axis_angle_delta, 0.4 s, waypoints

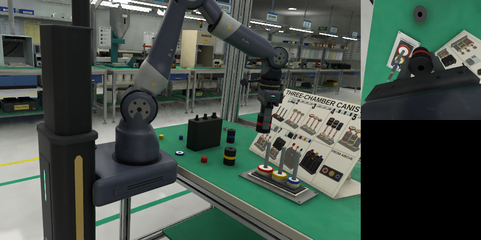R 425 -222 170, 0 0 -100, 69 72 0, 47. Base. Camera -428 -757 413, 64 73 -25, 76 -64 7

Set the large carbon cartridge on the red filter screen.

position: -5.4 -6.4 1.2; rotation: -0.09 0.21 -0.97 1.5; gripper: 3.9
base: 0.0 0.0 0.0
